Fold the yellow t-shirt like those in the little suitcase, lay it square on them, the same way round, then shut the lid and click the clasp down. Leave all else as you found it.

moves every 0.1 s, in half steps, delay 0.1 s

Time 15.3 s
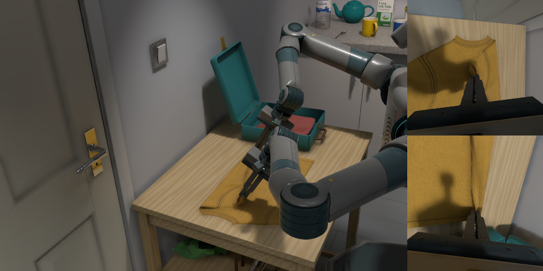C528 R537713606457587525425450543003e582623666 L518713532457587525425451543003e545650431

hold
R502498502 L499498504
hold
hold
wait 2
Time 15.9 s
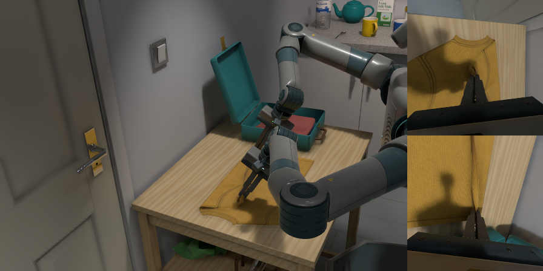C528 R537713606457587525425450543003e582623667 L517713533457587525425451543003e544650432

hold
R502498502497500497510 L504496499497500497510
R504496499496500493519 L506496499496500493519
R508494498493500489500 L508494498493500489500
R511494495493500487508 L511492495493500487508
R515494493493500487500 L515492494493500487500
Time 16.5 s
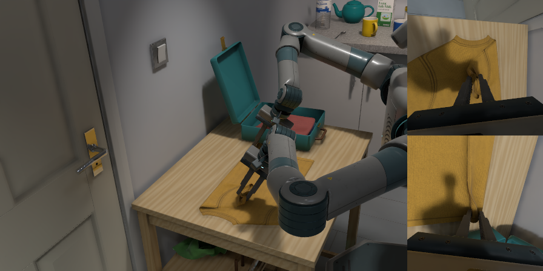C528 R537713606460589523423454544022e583622668 L518713533460589523423454544022e544649433

R517492492493500487506 L517492492493500487506
R519490492493500487500 L519490492493500487500
R521490491491500488506 L519488492493500487506
R522488489491500486500 L521486491493500487500
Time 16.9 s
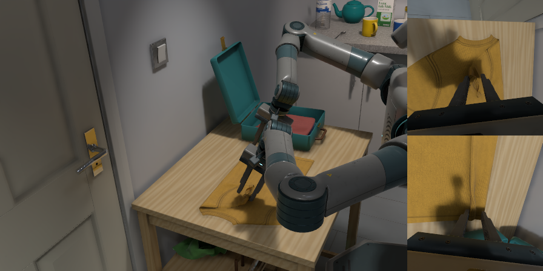C528 R539712605466592520420461546036e584622669 L520712531467592519420461546036e543647434

R522484489493500485504 L522482489493500487504
R522478489493500487500 L522478489491500488500
R522472489493500487504 L524472488491500488504
R524466488493500487500e514478507 L524464488491500486500
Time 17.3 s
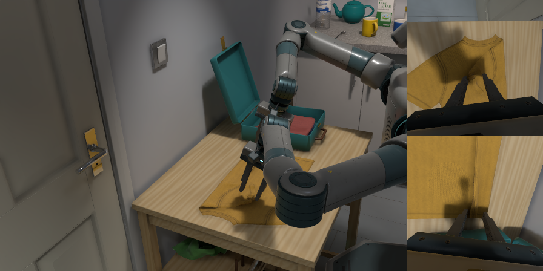C528 R542709603474595516418469548046e585621670 L523709530473595516417469547046e543644434

R524460488493500487500 L524460488493500485500
R522456489493500487500 L522456489493500485500
R522456489493500485500 L522456489493500487500
R519460492493500485500 L519462492493500487500
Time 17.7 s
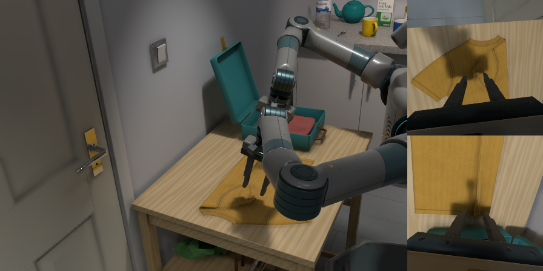C528 R546704601480597512416477549050e588617671 L526704528481597511415478548050e543640435

R515468493491500488500 L515468493493500487500
R511480495494500491500 L509480496
L506488499
R504494499 L504494501498500498500
